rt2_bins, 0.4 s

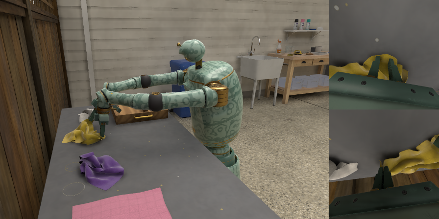R 788 -42 55, 58 21 -79, -34 94 0, 2. L 718 99 19, 14 2 -99, -13 99 0, 23. Base. Camera 603 1295 563, -18 -93 -33, -98 19 0

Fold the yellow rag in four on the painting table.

0 128 128 128 128 128 128 248 128 128 125 128 128 128 202 128 128 128
